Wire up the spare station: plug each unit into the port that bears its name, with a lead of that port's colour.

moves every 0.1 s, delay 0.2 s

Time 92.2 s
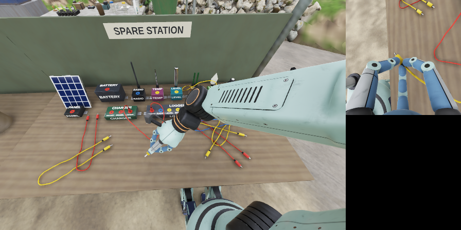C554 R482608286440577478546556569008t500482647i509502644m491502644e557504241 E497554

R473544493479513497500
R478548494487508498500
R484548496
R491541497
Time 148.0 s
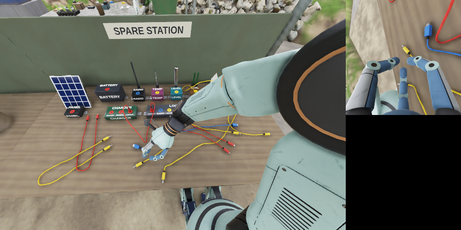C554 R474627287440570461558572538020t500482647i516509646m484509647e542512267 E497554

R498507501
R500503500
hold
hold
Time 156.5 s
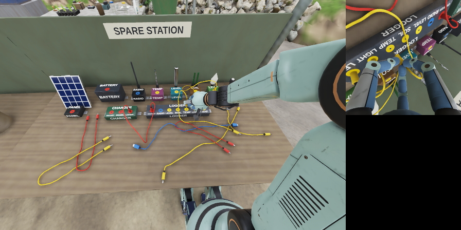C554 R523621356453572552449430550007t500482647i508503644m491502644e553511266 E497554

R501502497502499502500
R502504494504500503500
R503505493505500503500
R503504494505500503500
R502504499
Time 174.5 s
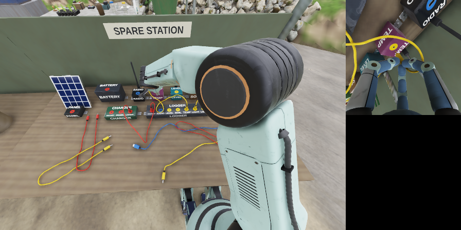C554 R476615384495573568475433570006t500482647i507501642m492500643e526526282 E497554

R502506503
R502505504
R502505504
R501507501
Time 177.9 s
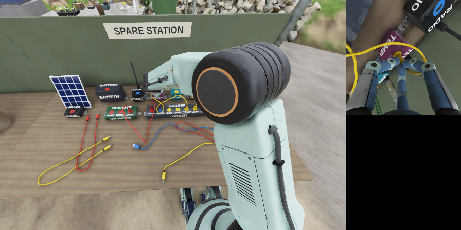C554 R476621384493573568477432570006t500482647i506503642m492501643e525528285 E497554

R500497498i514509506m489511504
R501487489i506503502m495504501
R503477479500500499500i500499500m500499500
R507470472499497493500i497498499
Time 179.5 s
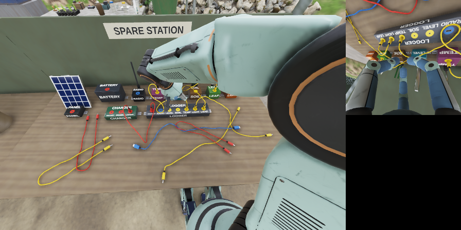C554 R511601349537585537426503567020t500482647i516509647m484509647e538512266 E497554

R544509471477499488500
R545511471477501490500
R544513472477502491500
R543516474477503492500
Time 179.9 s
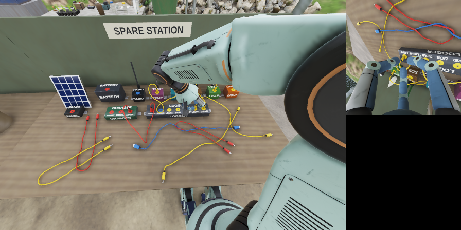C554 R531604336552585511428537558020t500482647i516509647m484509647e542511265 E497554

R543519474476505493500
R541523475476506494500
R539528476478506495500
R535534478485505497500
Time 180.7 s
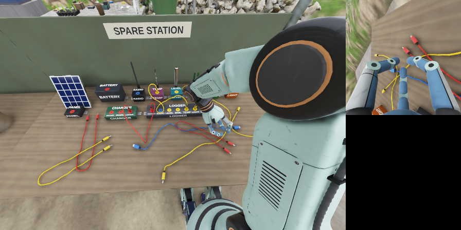C554 R564626314562569463441572535020t500482647i516509647m484509647e544519279 E497554

R501508499
R501502500
R500501500
hold
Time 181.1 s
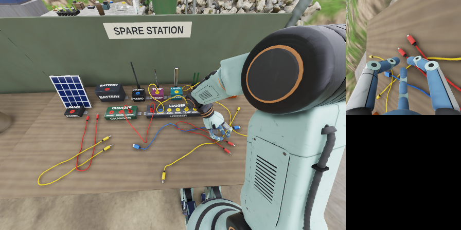C554 R566632313562569463440572535020t500482647i516509647m484509647e543522283 E497554

R500500500
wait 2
R505505496500499500500
R511509492
R513511491500499500500
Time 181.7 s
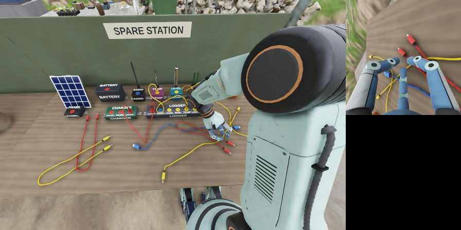C554 R566633313562569463440572536020t500482647i516509647m484509647e543522283 E497554

R513512492
R509512495
R505511497
R502508499
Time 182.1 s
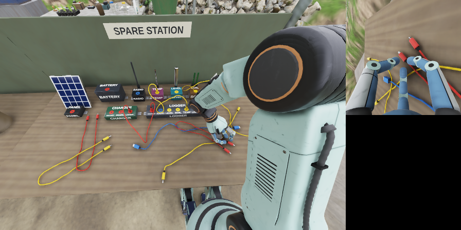C554 R571637309562569464440572535020t500482647i516509647m484509647e545522284 E497554

R500505500
Rm500502500
Ri501503501
R501502500i501504501m500504501
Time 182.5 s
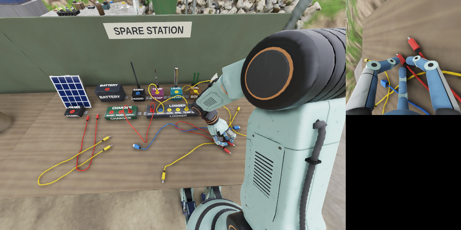C554 R572640308562569464440572535018t500482647i515506646m485506646e545524286 E497554

Ri501505501m500505501
Ri489496498m510497499
Ri481493491m519492491
Ri483493491m517493491
Ri487495492m513495492
Ri488498494m512498494
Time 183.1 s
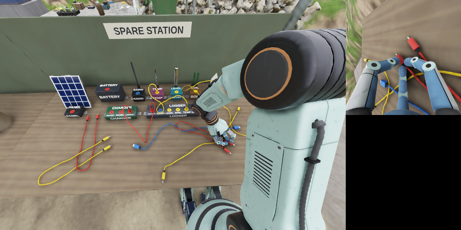C554 R572641308562569464440572535009t500482647i509503645m491503645e545524286 E497554

Ri488500494m512499494
hold
Ri488499494
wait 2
R500486503502496500500
R500473506504491500500
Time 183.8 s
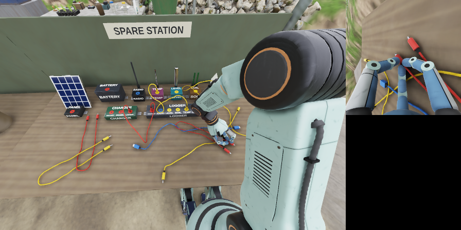C554 R572641308562569464440572535007t500482647i508501643m491501644e545524286 E497554

R500471510506482500500
R501475516507474499500
R501480519507470498500
R502484522505468498500
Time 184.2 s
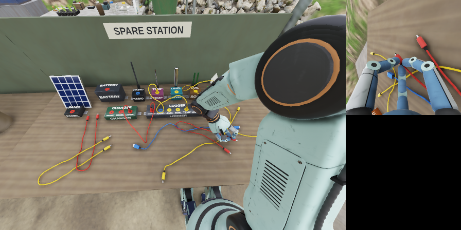C554 R572632312566571477435570529007t500482647i508501643m491501644e546517277 E497554

R503489524503469497500
R503494526502469496500
R503498528500469496500
R504502529498470495500
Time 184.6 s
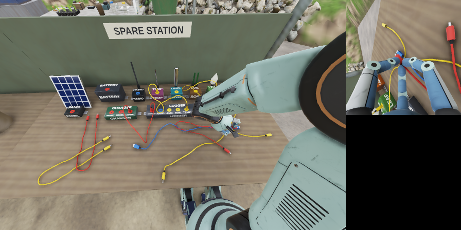C554 R573625322570570514429570503007t500482647i508501643m491501644e548511265 E497554

R505508531496471494500
R505515532494472494500
R504523529493477496500
R504529524493482497500
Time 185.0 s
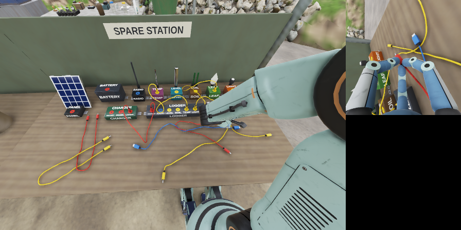C554 R574626335562566542440574470007t500482647i508501643m491501644e549511265 E497554

R503529516496490498500
R502525508
R501514503
hold
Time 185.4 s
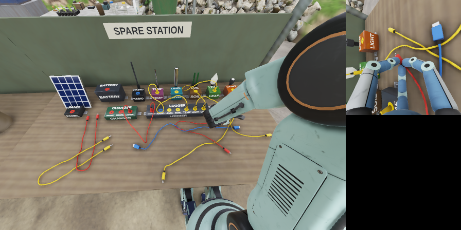C554 R575637345552568551455573449007t500482647i508501643m491501644e549516276 E497554

R500501500
hold
Rt500496500i508509503m492509502
R501499500t500494500i516514504m485514503
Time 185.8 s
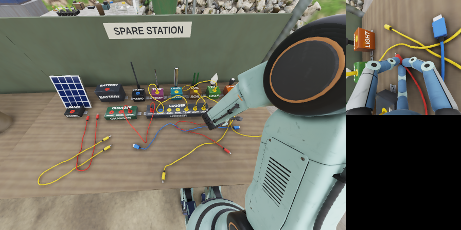C554 R575641346552568551455573449007t500482647i508501643m491501644e549519280 E497554

Ri517515503m483514503
Ri511508501m488509502
R499499499i507506501m491508502
R497487497i505505502
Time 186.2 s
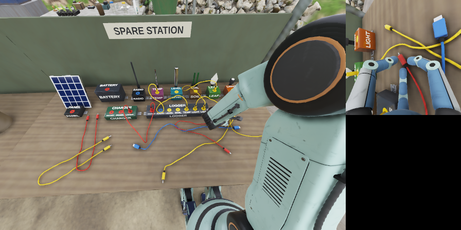C554 R576640346552568552455573449027t500477647i518510646m482509645e549518279 E497554

R495473494500501500500m495506503
R497466491503509501500i498498501m501499501
R500468489505519502500i496497500m505496500
R506479486504526503500i496496499
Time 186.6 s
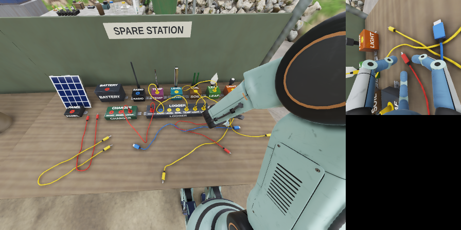C554 R575634345552568551454573450040t500476647i525516647m474517647e549515273 E497554

R512491483502531503500
R517501481499532502500m502498499
R518509480497529502500
R516516482496521501500
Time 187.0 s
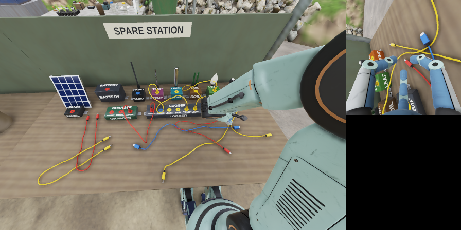C554 R578625339565567534438574474033t500476647i521512647m478513647e549512268 E497554

R512519487497511500500
R506515494498505500500
R502508498
R500503500500500500500
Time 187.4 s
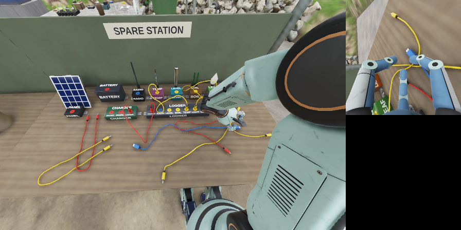C554 R584630331571569510431572491032t500476647i521512646m479512646e549516275 E497554

R500501500
hold
hold
Rt500509500
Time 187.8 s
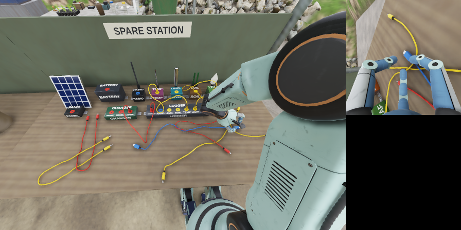C554 R585633330571569508431572492032t500476647i521512646m479512646e549517277 E497554

Rt500524493
Rt500531483
Rt500532473
Rt500526473
Rt500520477
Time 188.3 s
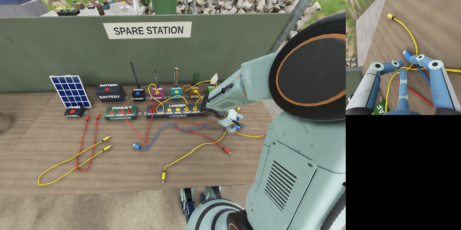C554 R585633330571569508431572492017t500498640i521512646m479512646e549517277 E497554

Rt500512485
Rt500505488
Rt500501493
Rt500499495
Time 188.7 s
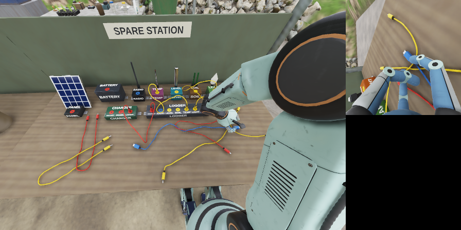C554 R585633330571569508431572492034t500528609i521512646m479512646e549517277 E497554

Rt500499496
hold
R501501500
R504506498500502500500
R509511496500504500500
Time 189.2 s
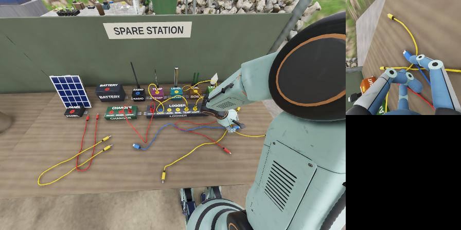C554 R585633330571569508431572492035t500528599i521512646m479512646e549517277 E497554

R513513498t500500501
R514513500
R510512500t500500502
R506511500
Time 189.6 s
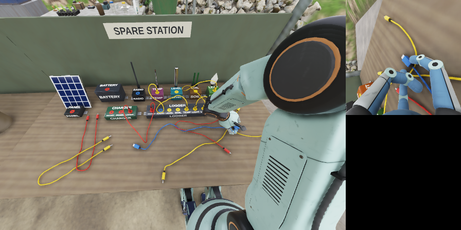C554 R589637329572569506431572494035t500528600i521512646m479512646e549519280 E497554

R503508500t500500502
R502506500i500502501m499502501
R502506500
hold
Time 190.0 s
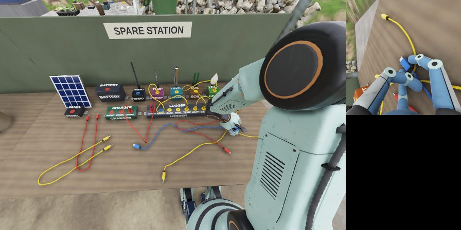C554 R591640329572570506431572494032t500528602i520508645m480509645e551521283 E497554

Ri501505502
hold
Ri488498501m511498501
Ri484495496m516495496
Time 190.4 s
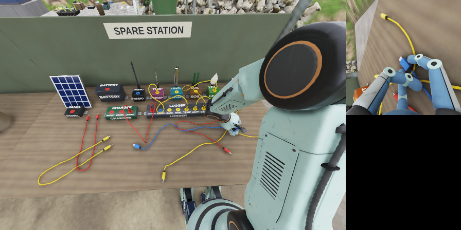C554 R591640329571570506430572494031t500528602i520507645m480508645e551521283 E497554

R503504501i486496496m515496496
Ri489498496m512498496
Ri489500497m510500497
hold
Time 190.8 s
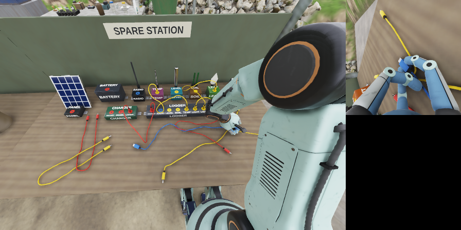C554 R591641329571570506430572494022t500528602i514503645m486503645e550521284 E497554

hold
Rt500500499
hold
hold
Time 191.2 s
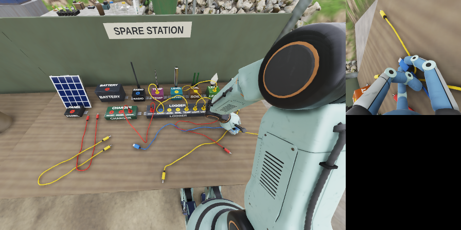C554 R591641330571570506431572494022t500528602i514503646m486503646e551521284 E497554

Ri481494488m520494488
Ri479494487m522493487
Rt500500501i479495488
Ri480498490m521497489
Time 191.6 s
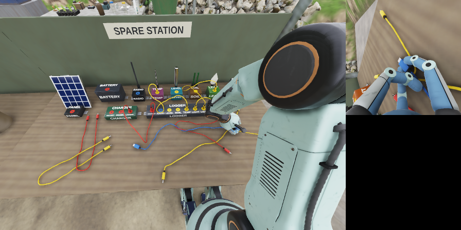C554 R591641329571570506431572494021t500528601i513501645m486501645e550521284 E497554

Rm521499490
hold
hold
hold
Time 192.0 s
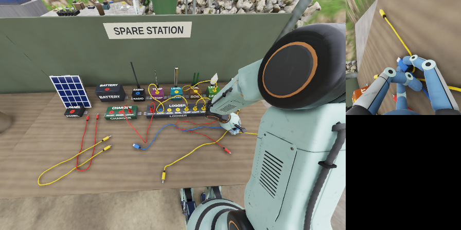C554 R591641329572570506431572494021t500528603i513500644m486500644e550522284 E497554

hold
R496487497500501500500
R492472492502502501500
R487464482506506502500
R483464473509510504500
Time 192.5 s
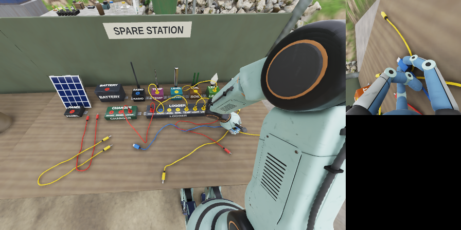C554 R590638328571570506430572495021t500528602i513500644m486500644e550520282 E497554

R480470465510514506500
R480477459510517506500
R480485456508519507500
R480490454505521507500
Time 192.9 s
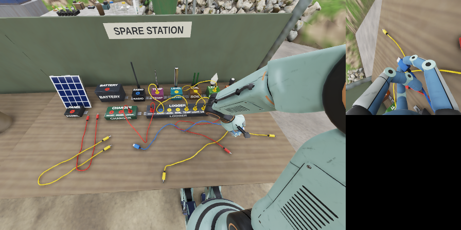C554 R583624316568574504427566516021t500528602i513500644m486500645e551510263 E497554

R481496454503522507500
R480501454500523507500
R480507456497524505500
R482512460494524503500
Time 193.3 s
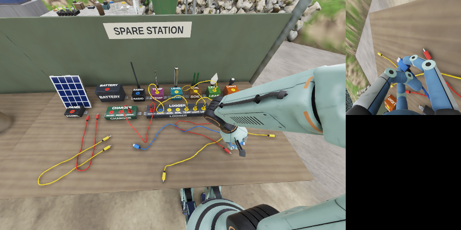C554 R574620296560580491430557543021t500528602i513500644m486500645e553505248 E497554

R482519463489525500500
R484524468485523498500
R487530475486518497500
R490533482489513497500
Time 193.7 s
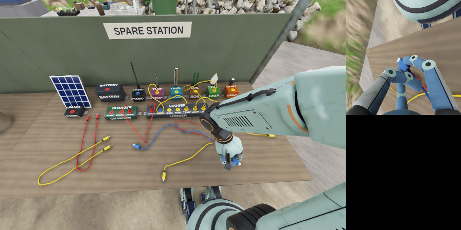C554 R566626278550578463447562558021t500528602i513500644m486500645e552506251 E497554

R494530489493507498500
R497525495
R499515498500500501500
hold
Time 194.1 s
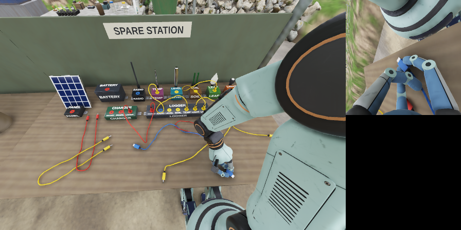C554 R563639270546569445459572556021t500528603i513500644m486500645e546514272 E497554

hold
hold
hold
Ri490498496m510498496
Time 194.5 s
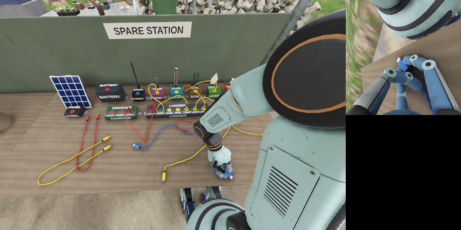C554 R562641270546570445459571557021t500528602i513500644m486500645e545516275 E497554

Ri499500500m501500500
Rt500498501i502501500m498501500
Rt500496502i503502500m497503500
R500499500t500486513i508508500m492508500
R500496500t500476528i511512501m490512501
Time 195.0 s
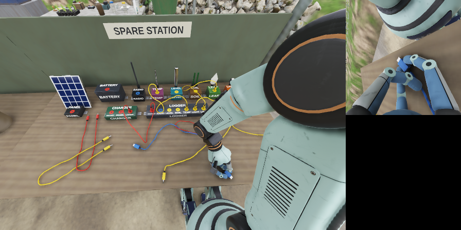C554 R562641270546570445458571557023t500527603i516500645m484500645e545516275 E497554

R498483503t500468533i511510502m494509501
R495469507501499500500t500471526i509510502m496507501
R494459514503493502500t500477515i500505501m502502501
R495457524505487504500t500484508i494500501m503500501
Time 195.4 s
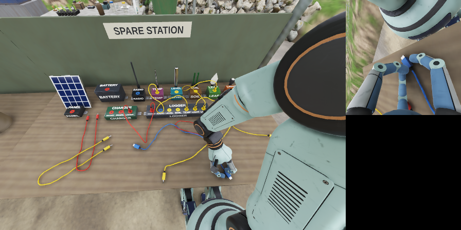C554 R562636271546570445458571557021t500499634i526511646m476511646e546514272 E497554

R497469538502486502500t500490504
R499485550498488500500
R500504556495491498500t500497501
R500519550494495497500
